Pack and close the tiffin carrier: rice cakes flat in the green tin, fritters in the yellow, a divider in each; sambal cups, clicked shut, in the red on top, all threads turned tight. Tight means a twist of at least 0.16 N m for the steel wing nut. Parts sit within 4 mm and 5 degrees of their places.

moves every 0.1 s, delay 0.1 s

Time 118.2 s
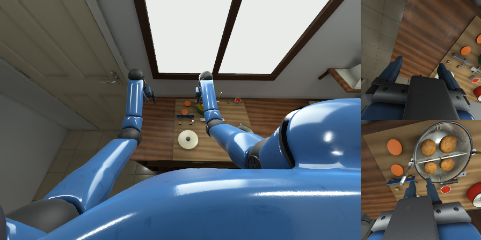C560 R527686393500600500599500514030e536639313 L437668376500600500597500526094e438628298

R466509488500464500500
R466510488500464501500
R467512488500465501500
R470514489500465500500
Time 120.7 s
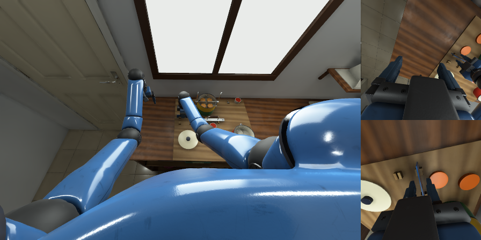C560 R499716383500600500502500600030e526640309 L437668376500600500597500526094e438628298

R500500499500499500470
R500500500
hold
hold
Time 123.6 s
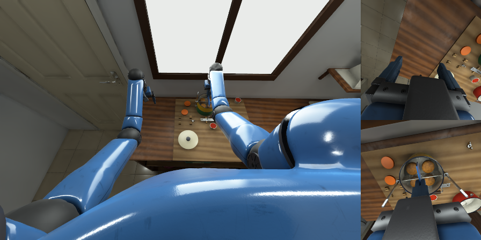C560 R547682409500600500600500502002e545626328 L437668376500600500597500526094e438628298

R500500502500501500500
hold
hold
hold
R499502499
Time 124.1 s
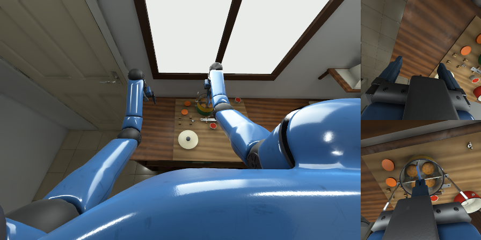C560 R547683410500600500600500500002e545624330 L437668376500600500597500526094e438628298

R499505499
R500506499
R500505500
R500505500
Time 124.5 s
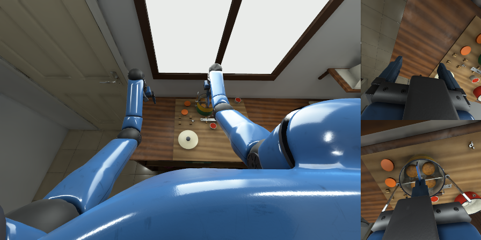C560 R547685410500600500600500500002e545624330 L437668376500600500597500526094e438628298

R500505500
R500505499
R500505500
R500505500
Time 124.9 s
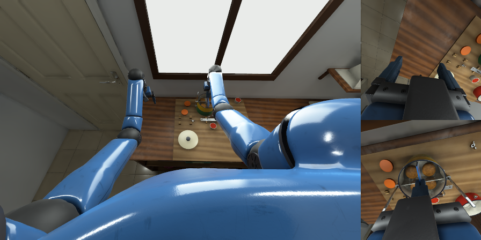C560 R547688410500600500600500500002e545624330 L437668376500600500597500526094e438628298

R500505499
R500505499
R500505500
R500505500
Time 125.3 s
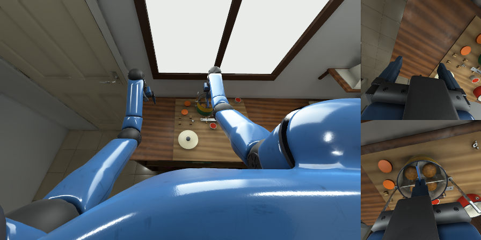C560 R547690410500600500600500500002e545624330 L437668376500600500597500526094e438628298

R500505500
R500505500
R500505500
R500505499
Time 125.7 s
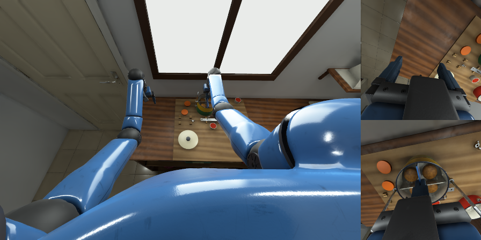C560 R547693410500600500600500500002e545623330 L437668376500600500597500526094e438628298

R500504500
R500505500
R500505500
R500505499
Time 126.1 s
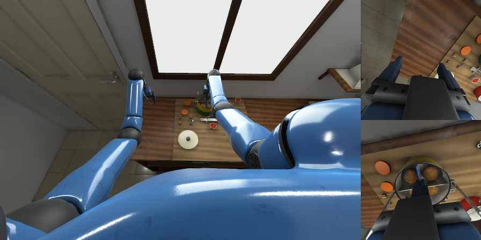C560 R547695410500600500600500500002e545623331 L437668376500600500597500526094e438628298

R500505500
R500505500
R500505500
R500506499
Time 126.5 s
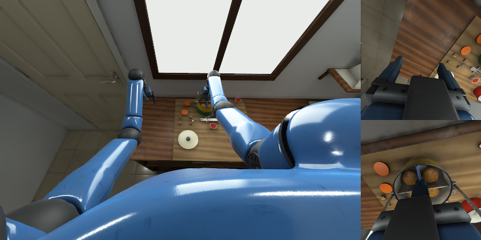C560 R547698410500600500600500500002e545622332 L437668376500600500597500526094e438628298

R500505500
R500504499
hold
hold
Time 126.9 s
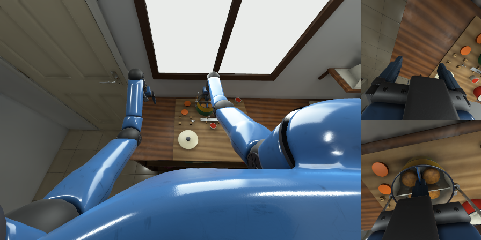C560 R547699410500600500600500500002e545622332 L437668376500600500597500526094e438628298

R500501500500500500514
hold
hold
hold
hold
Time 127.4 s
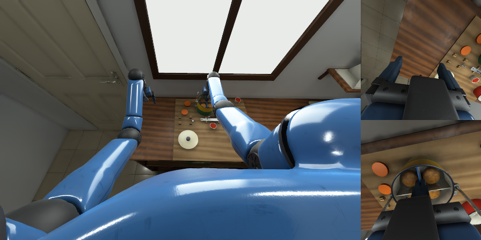C560 R547700410500600500600500500015e545621332 L437668376500600500597500526094e438628298

hold
hold
hold
hold
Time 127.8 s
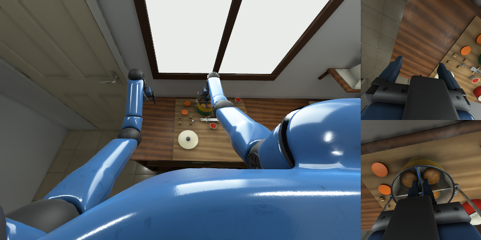C560 R547700410500600500600500500016e545621332 L437668376500600500597500526094e438628298

R500492500
R500485500
R500480499
R500478498
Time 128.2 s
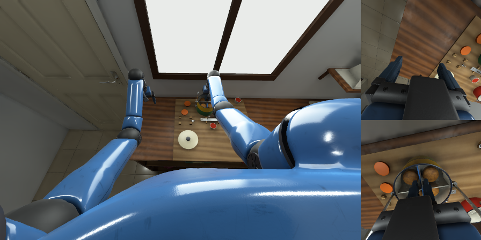C560 R547694409500600500600500500016e545624330 L437668376500600500597500526094e438628298

R502481497
R504488494501499500506
R509494485
R515497476502499500500
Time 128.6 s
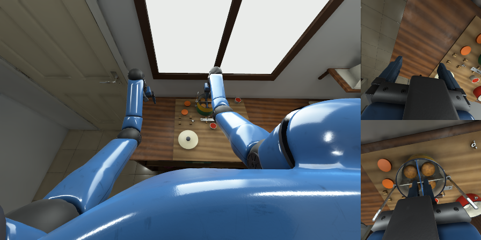C560 R549688406500600501600500501022e546629326 L437668376500600500597500526094e438628298

R521500467503499500500
R525502460504499500500
R528503456504498500500
R528504454504498500500
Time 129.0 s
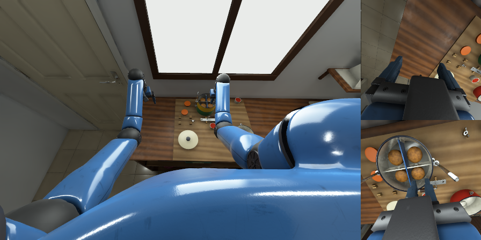C560 R560689390500600507600500503022e549643308 L437668376500600500597500526094e438628298

R528504455504498500500
R529505455504498500500
R529505455504498500500
R529504454504498500500
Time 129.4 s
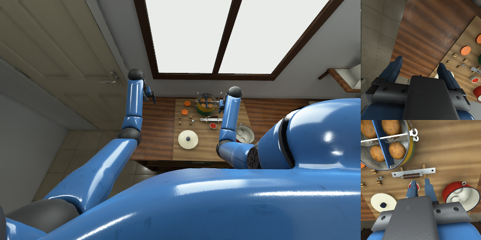C560 R572690370499599514600500506022e551651287 L437668376500600500597500526094e438628298

R528504454504498500500
R528504455504499500500
R528505456504499500500
R526506458503498500500
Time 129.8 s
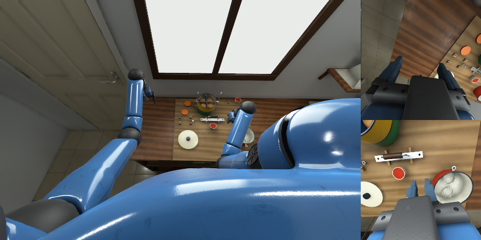C560 R583692353498598520600500508022e549654274 L437668376500600500597500526094e438628298

R522508465503498500500
R517510473
R510511484501500500500
R504511493
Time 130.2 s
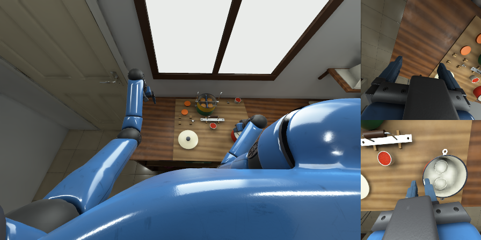C560 R592696339497597525599500511022e545656263 L437668376500600500597500526094e438628298

R501508497
hold
hold
R500499500
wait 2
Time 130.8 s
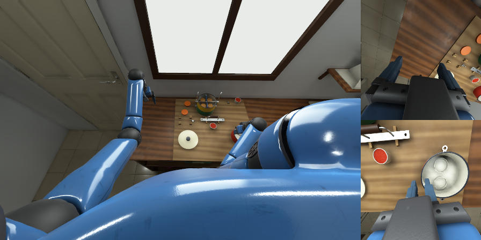C560 R593698338497597524599500510022e544656263 L437668376500600500597500526094e438628298

R500505501500501500500
R500512502500502500500
R500517502500502499500
R500520502500502499500
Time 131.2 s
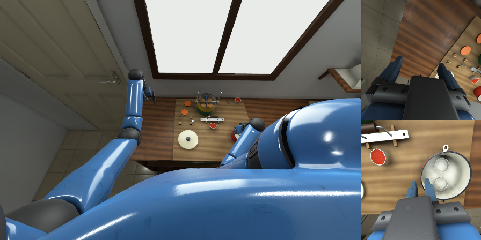C560 R593703339498597524600500508022e544656262 L437668376500600500597500526094e438628298

R500521501500502500500
R500520500
R500516500
R500512500
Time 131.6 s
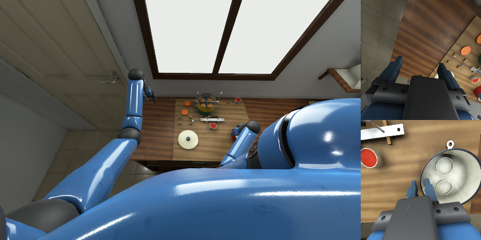C560 R593711339499597524600500507022e544656262 L437668376500600500597500526094e438628298

R500506500
R500502499
hold
R500499500500500500478
R500499500
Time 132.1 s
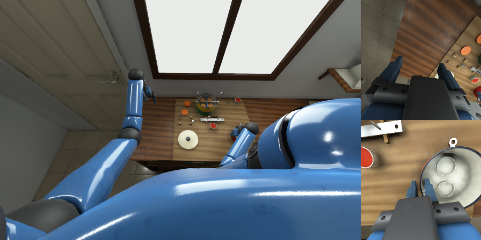C560 R593713339499597524600500507022e544656262 L437668376500600500597500526094e438628298

hold
hold
hold
hold
hold
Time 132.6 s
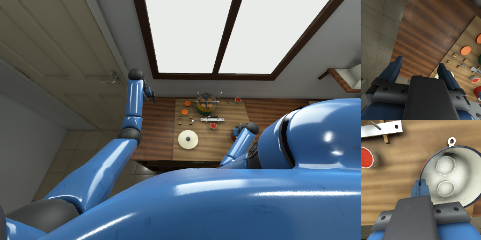C560 R593713339499597524600500507004e544656262 L437668376500600500597500526094e438628298

hold
R499494500 L494501495
R497488501500499500500 L486504489
R489484502500497499500 L476507483
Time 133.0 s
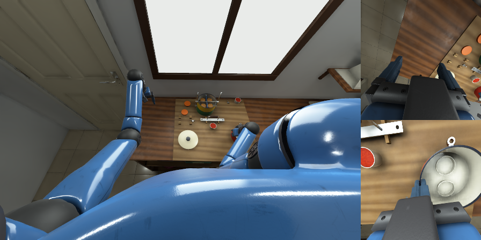C560 R592711339498597524600500507004e543656262 L434669374500600500597500526094e436630296

R480482503500494499500 L467508477
R470480505500491500500 L460510471
R463477506500489500500 L456512469
R458474507501487500500 L460511471
